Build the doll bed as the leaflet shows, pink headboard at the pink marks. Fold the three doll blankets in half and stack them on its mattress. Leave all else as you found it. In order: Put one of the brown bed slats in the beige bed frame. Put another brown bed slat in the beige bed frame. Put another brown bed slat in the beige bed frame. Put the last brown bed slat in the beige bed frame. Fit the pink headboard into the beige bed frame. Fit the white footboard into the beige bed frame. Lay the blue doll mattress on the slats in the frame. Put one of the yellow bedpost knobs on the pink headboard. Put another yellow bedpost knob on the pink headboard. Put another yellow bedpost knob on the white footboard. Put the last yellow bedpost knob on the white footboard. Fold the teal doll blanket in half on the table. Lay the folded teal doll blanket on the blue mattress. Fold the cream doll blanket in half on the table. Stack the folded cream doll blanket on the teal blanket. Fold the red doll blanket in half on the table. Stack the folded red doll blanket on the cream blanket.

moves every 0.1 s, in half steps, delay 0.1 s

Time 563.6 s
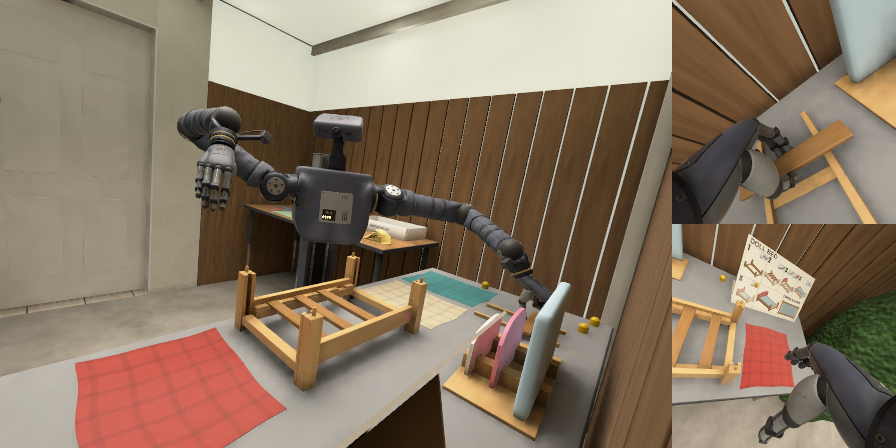C509 R436526429500600500522500403096t515488623i521606624m504606625r487607622l472604602e378478514 L664590464500600500428500569026t515473624i524433626m506433625r490459558l479460553e639524561

L486424504500504500500r499499499l500499499
L469418508500510500500
L449422512500516500500
L433430516500520500500
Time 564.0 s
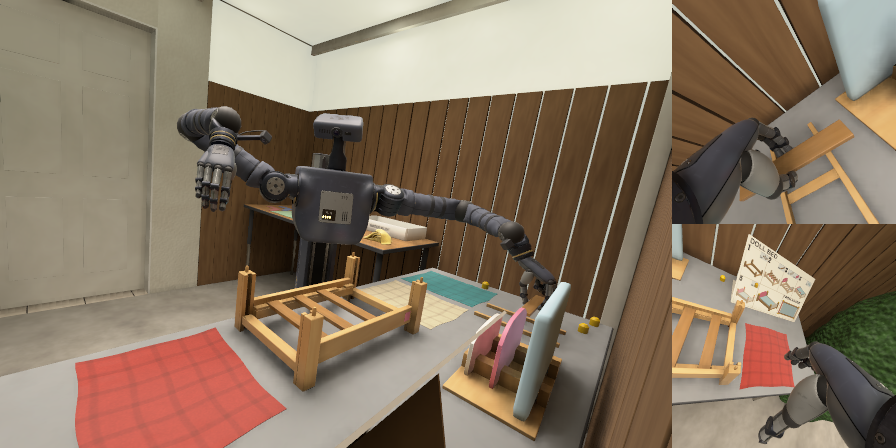C509 R436526429500600500522500403096t515488623i521606624m504606625r487607622l472604602e378478514 L659574466500600499431501573025t515473624i524433626m506433625r490458557l478459552e639520566

L423438517502522502500
L419442517502524502500
L417446516500526502500
L415448512500526500500e499498510
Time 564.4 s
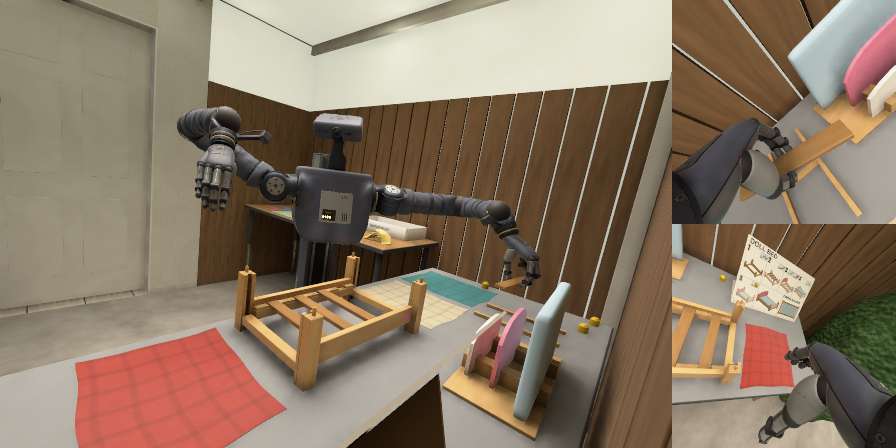C509 R436526429500600500522500403096t515488623i521606624m504606625r487607622l472604602e378478514 L642560469500600500445500583025t515473624i524433626m506433625r490458557l478459552e638517571

L412454508500528500500e502504498
L410460502500532502500
L407468497502534502500
L405474493500536502500
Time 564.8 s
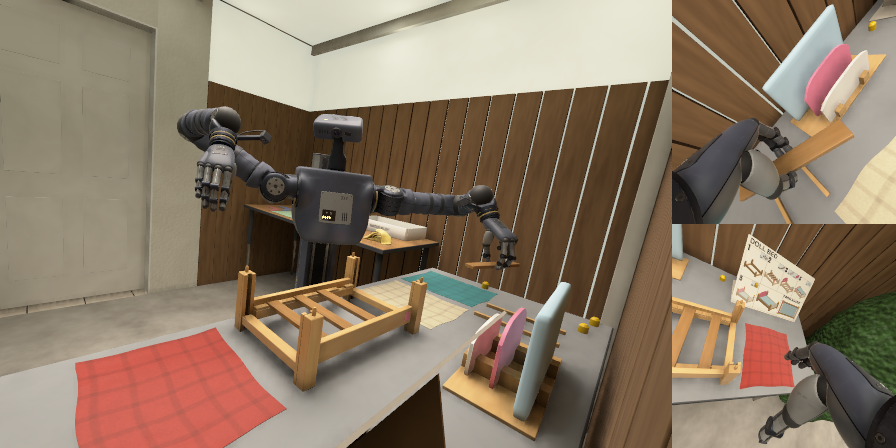C509 R436526429500600500522500403096t515488623i521606624m504606625r487607622l472604602e378478514 L623550471500600500464500593025t515473624i524433626m506433625r490458557l478459552e638518569

L406480489500536502500
L410486484500536500500e506510449
L411492482500534500500e508508443
L413496480500534502500e505508437
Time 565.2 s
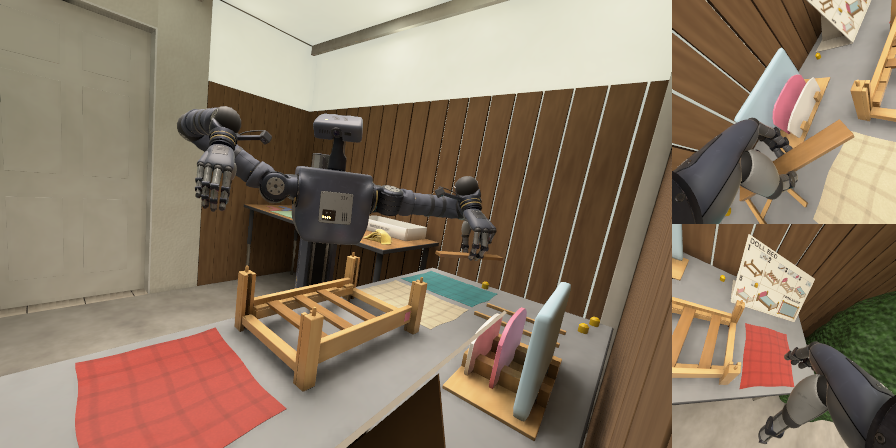C509 R436526429500600500522500403096t515488623i521606624m504606625r487607622l472604602e377478514 L603546468501600500491500600025t515473624i524433626m506433625r490458557l478459552e640520558

L413500480500536502500e503510435
L415500478500536500500e498510428
L415498478500536500500
L415498478500534502500
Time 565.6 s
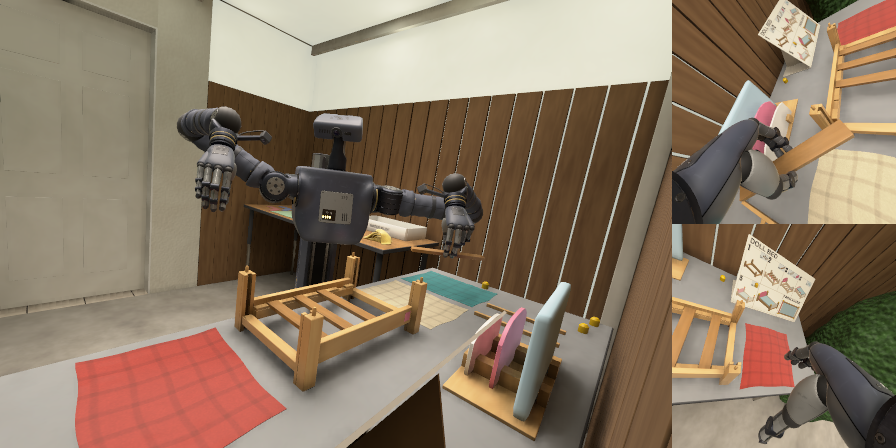C509 R436526429500600500522500403096t515488623i521606624m504606625r487607622l472604602e378478514 L584546463501600500518500598025t515473624i524433626m506433625r490458557l478459552e639523542

L415500478500534502500
L415500478500536500500
L415500478500536500500
L415500480500534502500
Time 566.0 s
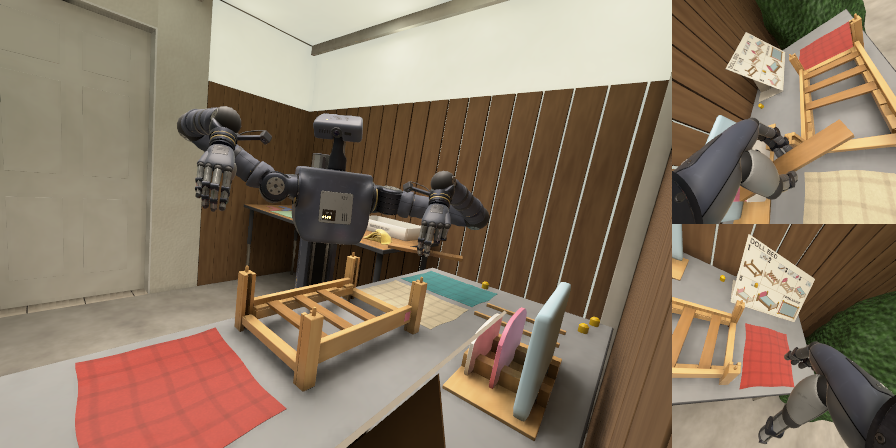C509 R436526429500600500522500403096t515488623i521606624m504606625r487607622l472604602e378478514 L565546458501600501543499590025t515473624i524433626m506433625r490458557l478459552e635525524

L413506480500534502500e467506425
L411516478498534500500e461506426
L417532479498532500500
L426554482500526502500
